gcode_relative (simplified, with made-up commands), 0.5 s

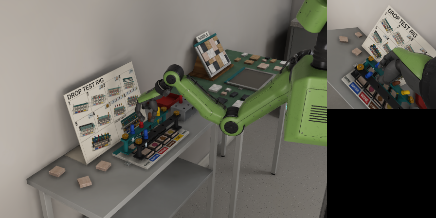R 643 -175 163, 0 0 -100, 100 -6 0, 24, tips 15 27 125, 24 66 126, 7 67 126, -10 40 66. Base. Camera 215 1194 972, 23 -85 -47, -97 -25 0

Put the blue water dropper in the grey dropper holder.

G91 G1 X1.6 Y12.5 Z-49.5 A0.0 B0.1 C2.1 S24.2
